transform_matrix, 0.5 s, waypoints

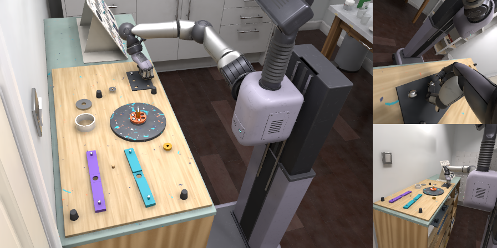R 335 -438 20, 0 0 -100, -50 87 0, 4, tips 14 26 90, 15 48 91, 6 37 56, -8 35 50. Base. Camera 615 756 898, -28 -69 -67, -95 30 9
matrix: -0.868 -0.497 0.002 0.335 -0.497 0.868 -0.002 -0.438 -0.001 -0.003 -1.000 0.020; gripper: 0.004; thumb: 0.014 0.026 0.090; index: 0.015 0.048 0.091; middle: 0.006 0.037 0.056; ring: -0.008 0.035 0.050
base: 0.000 0.000 0.000

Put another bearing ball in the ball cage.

matrix: -0.893 -0.450 0.003 0.341 -0.450 0.893 -0.002 -0.422 -0.002 -0.003 -1.000 0.041; gripper: 0.000; thumb: 0.015 0.028 0.089; index: 0.016 0.047 0.090
